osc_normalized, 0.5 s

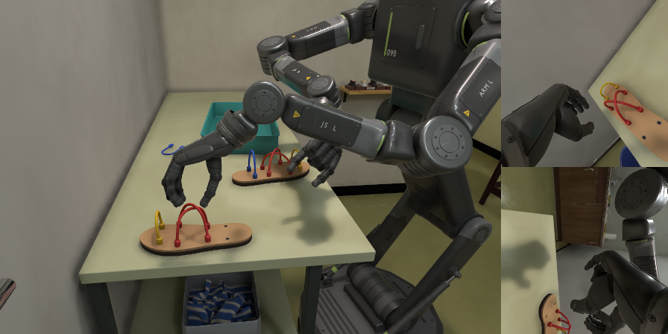R 413 159 138, 74 19 -65, -23 97 2, 46, tips 15 5 124, 15 89 126, 7 44 74, -10 40 66, -21 39 59. L 660 196 140, 19 14 -97, -91 40 -12, 28, tips 15 -26 124, 21 -68 125, 4 -68 125, -13 -68 122, -28 -71 109. Base. Camera 722 735 454, -28 -86 -42, -95 31 1

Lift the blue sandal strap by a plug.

[0.182, -0.476, 0.032, 0.242, 0.155, -0.436, 0.61, 0.000, 0.093, 0.001, 0.000, -0.100, 0.001, 0.000, 0.000, 0.000, 0.000, 0.000, 0.000, 0.000, 0.000, 0.000, -0.043, -0.197, 0.090, -0.167, 0.185, 0.153, 0.42, 0.000, 0.000, 0.000, 0.000, 0.000, 0.000, 0.000, 0.000, 0.000, 0.000, 0.000, 0.000, 0.000, 0.000, 0.000, 0.000, 0.000, 0.000]
